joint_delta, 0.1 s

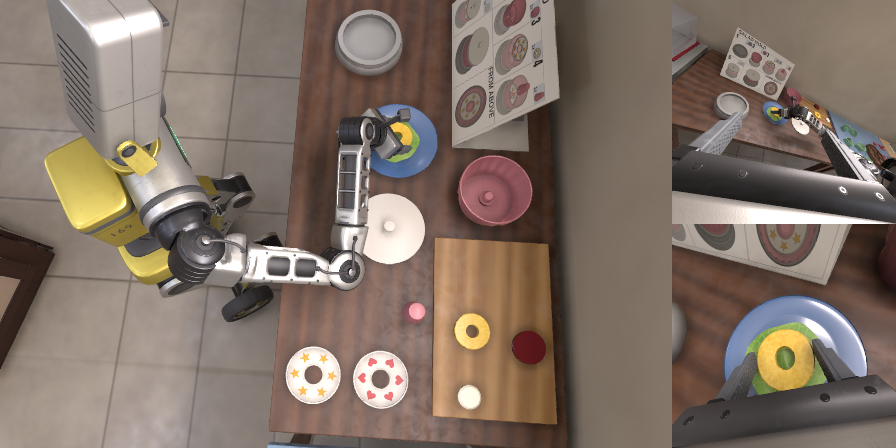R joints 56 30 -56 101 -147 85 51, 568 -128 34, 61 2 -79, 4 -100 0, 76. L joints 46 85 20 112 -50 83 20, 307 292 435, 61 -70 -37, -60 -71 36, 110. Torso joints 361. Base. Camera 197 -490 1109, 12 22 -97, 87 -49 -1

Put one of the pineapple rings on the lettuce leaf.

R490501496497492487503499 L500499500500500501500500 B500500500
